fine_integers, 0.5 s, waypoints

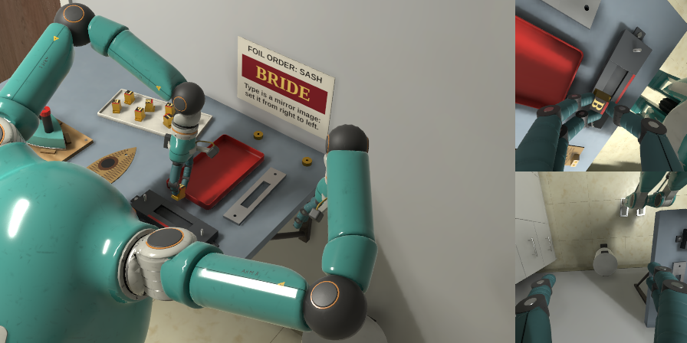R 351 -396 220, 0 0 -100, 0 100 0, 126, tips 0 -75 146, 12 74 147, -12 74 147. L 358 23 90, -22 1 -98, -88 -43 19, 7, tips 0 13 144, 12 -17 147, -12 -6 143. Base. Camera -447 -784 1207, 59 42 -68, 60 -80 3
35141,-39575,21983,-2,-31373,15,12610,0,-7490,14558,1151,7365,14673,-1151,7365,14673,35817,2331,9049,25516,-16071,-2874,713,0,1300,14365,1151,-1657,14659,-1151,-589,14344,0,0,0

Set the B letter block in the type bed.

35114,-39592,22012,-4,-31385,5,12610,0,-7487,14559,1152,7361,14675,-1151,7361,14675,32110,-500,7570,25229,-16221,-3088,3,0,307,13949,1151,43,13959,-1152,-472,14217,-4,-18,0
